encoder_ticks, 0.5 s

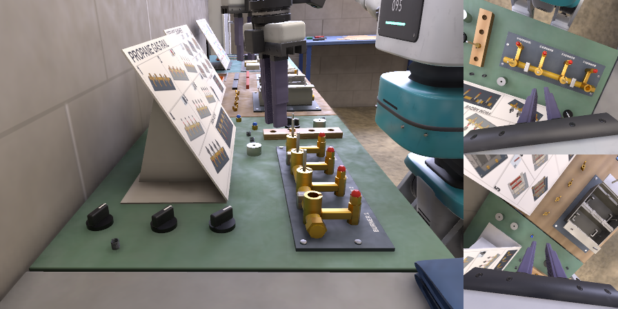R joints 135 57 -123 99 -66 93 95, 442 -331 187, 0 0 -100, -86 -51 0, 25. L joints 115 35 -102 111 113 -86 100, 385 117 128, -6 -2 -100, -46 89 1, 19. Torso joints 292. Base. Camera 431 757 316, 5 -93 -37, -100 -4 -3
3586,2692,653,3172,1293,3108,3135,25,3351,2444,889,3307,3333,1075,3186,19,292,0,0,2048

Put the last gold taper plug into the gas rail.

3586,2693,654,3172,1293,3108,3135,25,3350,2207,898,3226,3371,1171,3492,19,292,0,0,2048
